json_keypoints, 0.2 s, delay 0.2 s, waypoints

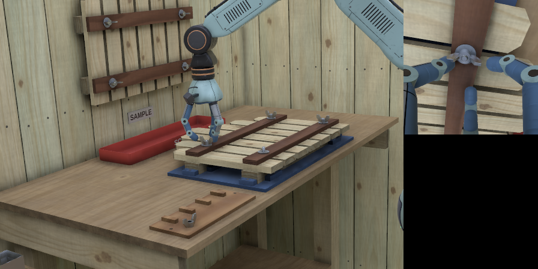R 518 102 88, -1 0 -100, 89 -46 -1, 46, tips 0 -31 147, 26 15 146, -27 16 147. Base. Camera -211 1445 467, 47 -85 -24, -88 -47 -6
{"arm": {"points": [518.5, 101.5, 208.0, 488.4, 116.8, 88.3, 546.7, 86.3, 87.8], "thumb": [0.0, -31.0, 146.6], "index": [26.4, 15.5, 146.2], "middle": [-26.8, 15.6, 146.6]}, "base": [0.0, 0.0, 0.000]}

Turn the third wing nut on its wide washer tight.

{"arm": {"points": [522.0, 110.3, 226.3, 491.7, 120.3, 106.5, 550.5, 100.0, 106.1], "thumb": [0.0, -28.5, 147.1], "index": [23.4, 13.5, 146.2], "middle": [-22.8, 12.6, 146.6]}}
